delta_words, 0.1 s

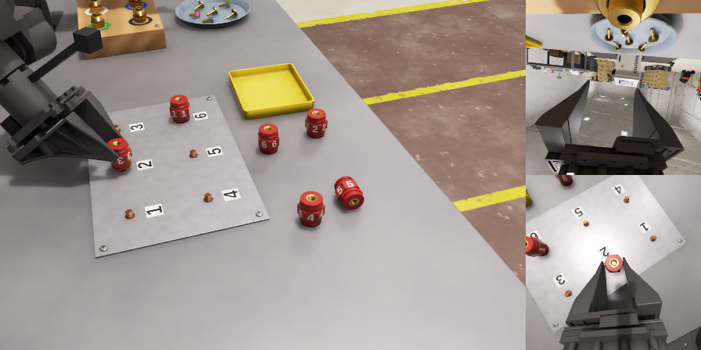R -199 397 557, 60 77 -22, -13 -17 -98, 31. L -162 328 1043, 89 46 4, -2 -7 100, 75. Camera 435, -1 63 78, 100 2 0

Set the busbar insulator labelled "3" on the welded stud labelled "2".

R right 0 open 20 L right 0 tipaway 0
